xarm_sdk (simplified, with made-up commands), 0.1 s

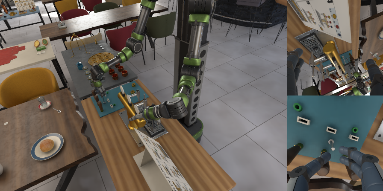R 612 -236 95, -5 14 -99, -30 94 15, 16, tips 0 -17 146, 12 16 147, -12 16 146. L 583 359 293, 7 -54 -84, 83 -44 35, 126, tips 0 75 146, 12 -74 147, -12 -74 147. Base. Camera 893 893 1003, -39 -65 -66, -82 57 -8
right.set_servo_cartesian([612.0, -236.0, 94.8, 171.5, 0.0, -162.3])
right.set_gripper_position(109)
right.move_thumb(0.0, -17.3, 145.9)
right.move_index(11.5, 15.7, 147.0)
right.move_middle(-11.5, 16.1, 146.3)
left.set_servo_cartesian([583.2, 359.5, 293.2, 157.4, 24.3, 52.1])
left.set_gripper_position(850)
left.move_thumb(0.0, 75.1, 145.6)
left.move_index(11.5, -73.8, 146.6)
left.move_middle(-11.5, -73.7, 146.8)
base.move(0.0, 0.0, 0.0)

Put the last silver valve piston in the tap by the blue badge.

right.set_servo_cartesian([613.1, -236.4, 85.6, 171.3, -0.1, -162.3])
right.move_thumb(0.0, -17.8, 145.9)
right.move_index(11.5, 15.6, 147.0)
right.move_middle(-11.5, 15.3, 146.5)
left.set_servo_cartesian([583.6, 359.4, 293.2, 157.4, 24.3, 52.1])
left.move_thumb(0.0, 75.3, 145.1)
left.move_index(11.5, -73.8, 146.5)
left.move_middle(-11.5, -74.5, 146.8)
base.move(-0.1, 0.0, 0.0)
